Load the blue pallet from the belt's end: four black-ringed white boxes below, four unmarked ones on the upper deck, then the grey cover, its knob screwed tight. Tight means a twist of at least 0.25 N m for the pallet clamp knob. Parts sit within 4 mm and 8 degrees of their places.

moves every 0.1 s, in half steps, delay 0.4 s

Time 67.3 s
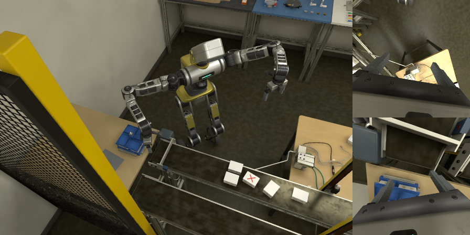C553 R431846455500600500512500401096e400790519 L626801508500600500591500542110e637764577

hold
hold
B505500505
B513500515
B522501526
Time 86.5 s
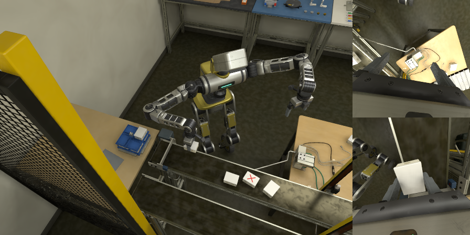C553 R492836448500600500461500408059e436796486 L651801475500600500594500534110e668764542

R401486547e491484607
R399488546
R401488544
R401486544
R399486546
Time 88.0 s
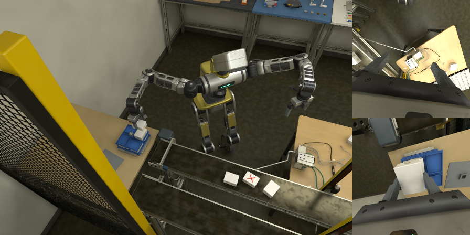C553 R406826487501600500459500409059e430785554 L651801475500600500594500534110e668764542

R483532503
R496510499
hold
hold
hold
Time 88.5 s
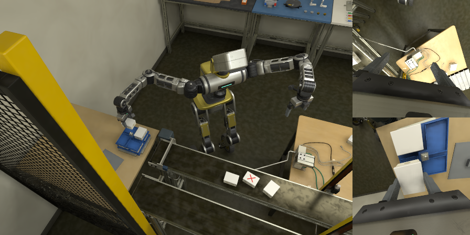C553 R391834494500600500459500409059e430787554 L651801475500600500594500534110e668764542

hold
R502520501
R501540503500502500500
R499548502
R500548500
R500540500
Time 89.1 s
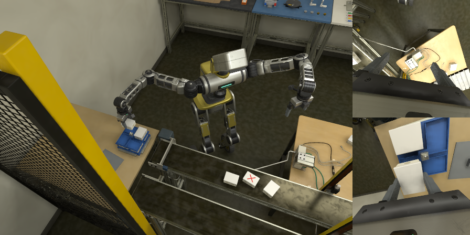C553 R390835494500600500459500409059e430788554 L651801475500600500594500534110e668764542

R500528500
R500520500e498516499
R500514500e500510500
Re500500500
R500500500
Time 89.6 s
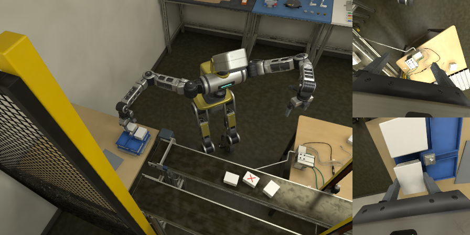C553 R390848495500600500459500409059e430791555 L651801475500600500594500534110e668764542

R500500500
hold
R500500500500500500510
R500500500500500500508
hold
hold
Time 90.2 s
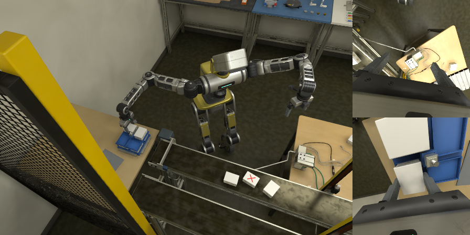C553 R390850495500600500459500409059e430793555 L651801475500600500594500534110e668764542

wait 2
R500470500
R504436498
R519420489e499480497
R537422477500500500509
R562446462
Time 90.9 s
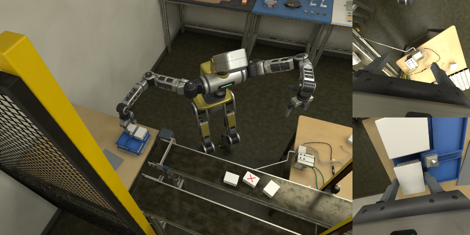C553 R390850495500600500459500409067e430793555 L651801475500600500594500534110e668764542

R581472451
R589490446
R590500445e491500474
R590508445e488506468
R592510446e487502458
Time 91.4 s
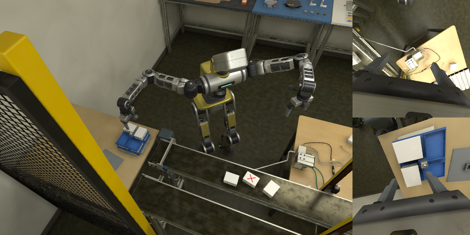C553 R401831488500600500459500409076e430786553 L651801475500600500594500534110e669764542

R592510446e486504452
R590510445500498500500
R590512445
R590512445
R590510445
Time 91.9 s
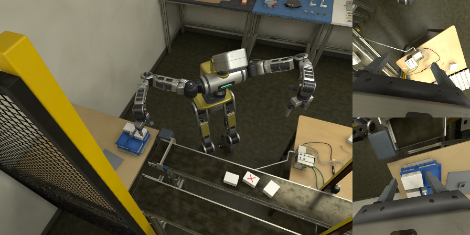C553 R424832475499600500459500409076e428786546 L651801475500600500594500534110e668764542

R590510445
R589512446
R591512448
R592510446
R590510445
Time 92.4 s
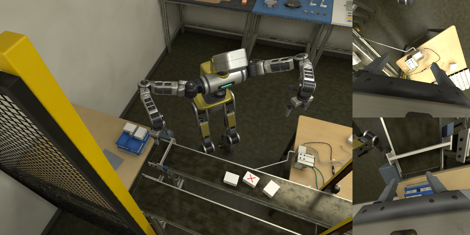C553 R449835460499600500459500409076e425787527 L651801475500600500594500534110e668764542

R590512445
R590510445
R590510445498498499500e547518411
R589510446
R590510445
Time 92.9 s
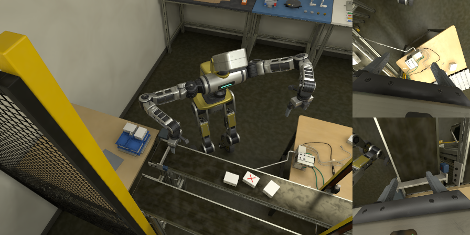C553 R477838443499600500459500409076e431793494 L651801475500600500594500534110e668764542

R590512445
R590512445
R591510448
R589510446
R590510445
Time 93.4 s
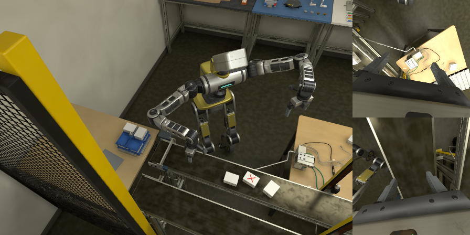C553 R499841430499600500460500408076e445797475 L651801475500600500594500534110e668764542

R590510445
R588510444
R588510444
R587510445498498499500
R574510454
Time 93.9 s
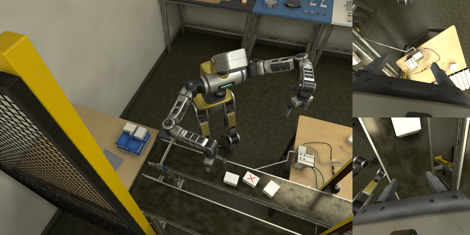C553 R524844415499600500460500408076e468800458 L651801475500600500594500534110e668764542

R556506463
R529504478
R507502493
hold
hold
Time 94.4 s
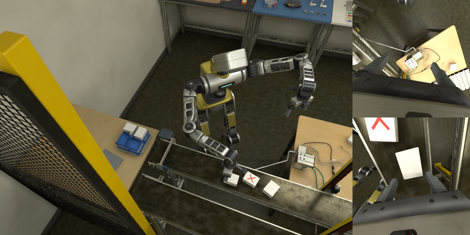C553 R550847400499600501461500408076e503798451 L651801475500600500594500534110e668764542

hold
hold
R500514500
R503530499
R502534501
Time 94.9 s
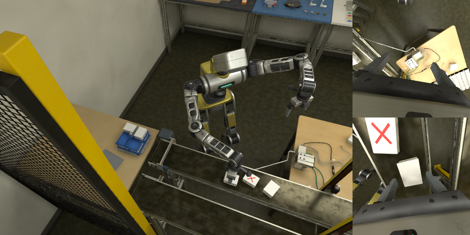C553 R552847398500600500461500408076e504798452 L651801475500600500594500534110e668764542

R502532501
R500524500
R500518500
R500510500
hold
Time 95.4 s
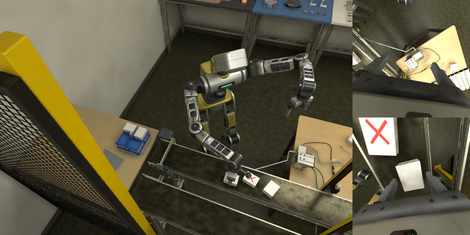C553 R552853398500600500461500408076e504801452 L651801475500600500594500534110e668764542

hold
R500500500500500500474
hold
hold
hold
hold
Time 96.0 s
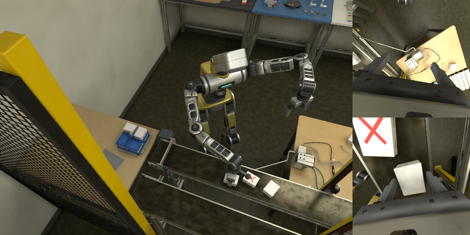C553 R552856398500600500461500408076e504803452 L651801475500600500594500534110e668764542

hold
R489470505500502500500
R472442513500508500500
R443440524501516498500
R418454536503522499500
R404468542502524501500
R399478546500526500500
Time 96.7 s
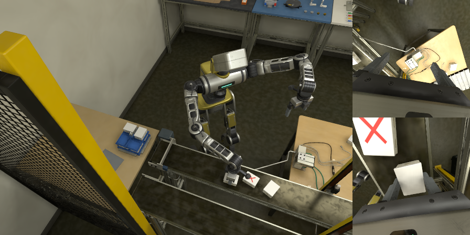C553 R552854399500600500460500408059e503802452 L651801475500600500594500534110e668764542

R398484547502526501500
R398486547503526499500
R399486546503528499500
R399488546502528501500
R398488547502526501500
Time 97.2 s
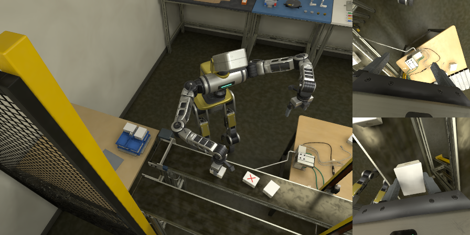C553 R530842408500600499443499418059e476799455 L651801475500600500594500534110e668764542

R397488546500526500500
R399486546500528500500
R399488546502528501500
R399488546503526499500
R399486546501526498500
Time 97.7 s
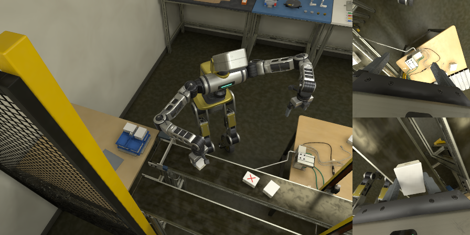C553 R499838422500600500422500437059e446797473 L651801475500600500594500534110e668764542

R399486546500526500500
R399486546502526501500
R399486546502528501500
R399488543500528500500e478488579
R399488543500526500500
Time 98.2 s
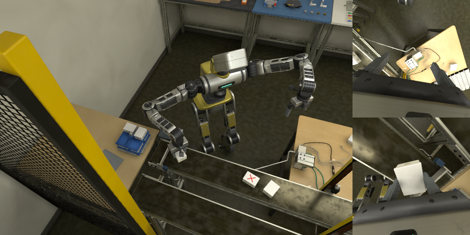C553 R471835435501600500409500459059e430792496 L651801475500600500594500534110e668764542

R399486546502526501500
R401486547501526503500
R399486546499526502500
R398488545500526500500e499498548
R399488546502526501500
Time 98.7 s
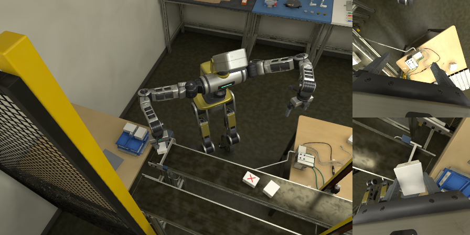C553 R446831446501600500402501481059e425789514 L651801475500600500594500534110e668764542

R399488546502526501500e504484534
R399486546500528500500e504478527
R399488546499528502500e504480519
R399496546501526503500e502492508
R401508544501526503500
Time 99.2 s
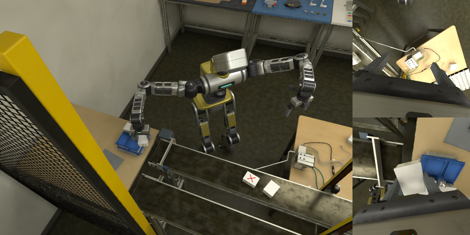C553 R418828458500600500400500507059e425787529 L651801475500600500594500534110e668764542

R408522540500524500500
R431540531500518500500
R459548518501510503500
R484532506501504503500
R497510501
